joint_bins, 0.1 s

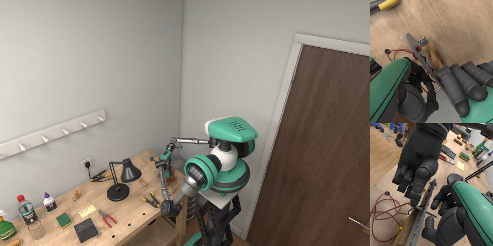R joints 54 15 -61 67 90 -70 -50, 459 58 149, -18 9 -98, 1 100 9, 6, tips 18 32 106, 18 62 108, 6 43 74, -10 40 66, -21 39 59. L joints 13 29 -26 110 54 -83 132, 419 50 154, 15 -92 -37, -2 -38 93, 0, tips 17 -39 106, 19 -51 108, 7 -45 63, -10 -43 56, -22 -42 51. Torso joints 455. Base. Camera -566 968 1406, 58 -62 -52, -72 -70 3

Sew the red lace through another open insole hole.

128 128 128 128 128 128 128 3 128 130 128 128 126 128 128 128 128 128 128 128 128 128 128 128 128 128 128 128 128 128 0 128 128 128 128 128 128 128 128 128 128 128 128 128 128 128 128 128 128 128
